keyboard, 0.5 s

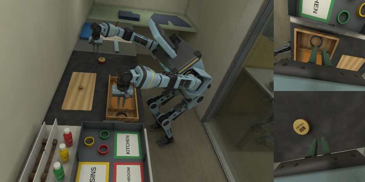R -249 793 1478, 0 100 0, -100 0 -6, 15. L 11 736 781, 0 100 0, -100 0 -6, 15. Base. Camera 874, 9 62 78, 99 -14 0

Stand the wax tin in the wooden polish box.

R> d42 f36 s34 z64
